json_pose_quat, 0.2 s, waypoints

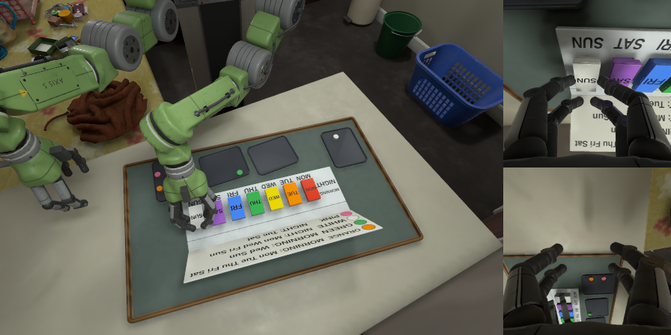R 478 -430 136, 0 0 -100, -100 -3 0, 70, tips 18 -43 147, 18 43 147, -18 43 147, -18 -43 147. L 586 -186 47, 43 1 -90, -2 100 0, 30, tips 19 21 147, 18 -25 147, -18 -13 144, -18 13 145. Base. Camera 810 -107 666, -48 12 -87, 23 97 0
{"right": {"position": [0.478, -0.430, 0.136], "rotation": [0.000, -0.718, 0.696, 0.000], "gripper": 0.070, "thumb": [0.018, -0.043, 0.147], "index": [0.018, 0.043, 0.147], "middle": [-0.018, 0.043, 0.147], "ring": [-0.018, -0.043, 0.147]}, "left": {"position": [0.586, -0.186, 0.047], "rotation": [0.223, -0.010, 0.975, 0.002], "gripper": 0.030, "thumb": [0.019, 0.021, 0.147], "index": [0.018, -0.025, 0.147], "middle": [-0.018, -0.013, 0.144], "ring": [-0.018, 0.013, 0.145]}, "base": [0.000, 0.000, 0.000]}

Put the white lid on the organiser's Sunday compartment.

{"left": {"gripper": 0.015, "thumb": [0.019, 0.017, 0.146], "index": [0.020, -0.019, 0.145], "ring": [-0.018, 0.014, 0.145]}}
